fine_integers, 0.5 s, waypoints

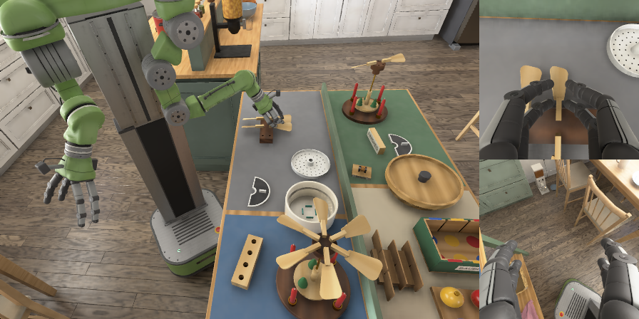R 391 -300 275, 31 -53 -79, -86 -50 0, 126, tips 18 -74 147, 18 74 147, -18 74 147, -18 -74 147. L 178 516 68, 32 46 -83, 82 -57 0, 17, tips 18 17 147, 18 -16 147, -18 -17 147, -18 16 147. Base. Camera 981 -70 839, -64 29 -71, 49 87 -8
39057,-30026,27525,23376,-13472,8087,12610,1842,-7386,14666,1842,7367,14673,-1842,7367,14672,-1842,-7367,14673,17810,51577,6840,-24534,-12903,-7503,1661,1842,1655,14690,1842,-1605,14664,-1842,-1651,14675,-1842,1635,14670,0,0,0

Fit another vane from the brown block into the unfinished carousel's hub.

39053,-30041,27528,23374,-13467,8075,12610,1842,-7381,14669,1842,7362,14675,-1842,7362,14675,-1842,-7362,14675,17796,51615,5275,-24476,-12944,-7414,2056,1842,1842,14690,1842,-1810,14662,-1842,-1817,14674,-1842,1884,14671,13,74,-1
